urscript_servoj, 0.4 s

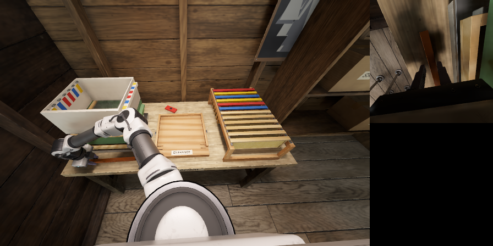R joints -24 87 -112 74 -98 70 11, 586 511 36, 18 0 -98, 98 0 18, 29. Torso joints 682. Base. Camera 248 -4 730, 65 -4 -76, -5 -100 0
servoj([-0.4136, 1.5114, -1.9492, 1.2866, -1.7119, 1.2218, 0.1959])
rq_move(188)
set_torso([0.682])
set_base([0.000, 0.000, 0.0000])

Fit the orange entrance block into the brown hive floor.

servoj([-0.4272, 1.4769, -1.9652, 1.2397, -1.7270, 1.1931, 0.1725])
rq_move(255)
